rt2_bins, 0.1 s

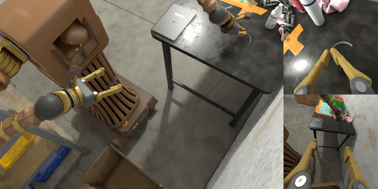R 411 -63 1065, 13 86 -50, 99 -16 -2, 77. L 630 556 779, 46 47 -75, 72 -70 0, 1. Camera 791 -197 1681, -37 23 -90, 78 60 -17

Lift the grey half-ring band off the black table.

0 127 134 124 137 137 124 136 122 120 137 122 131 127 255
